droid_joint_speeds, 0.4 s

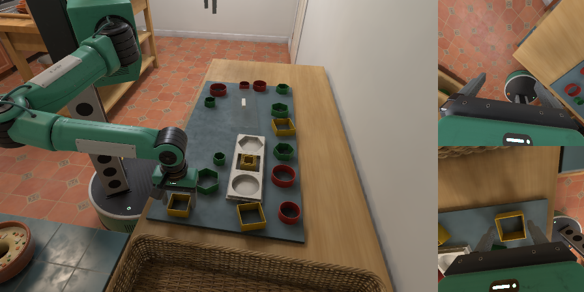R joints 97 138 -104 112 -99 83 -85, 112 -704 844, -1 -1 -100, -87 50 0, 72. L joints 110 49 -96 94 104 -98 45, 602 293 1080, 0 0 -100, 0 -100 0, 110. Torso joints 580. Base. Camera 42 -1161 1448, 29 69 -66, 92 -39 0

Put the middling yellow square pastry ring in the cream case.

[0.00, 0.00, 0.00, -0.01, 0.00, 0.00, 0.00, 0.54, 0.00, 0.00, 0.00, 0.00, 0.00, 0.00, 0.00, 0.00, 0.000, 0.000, 0.000, 0.000]
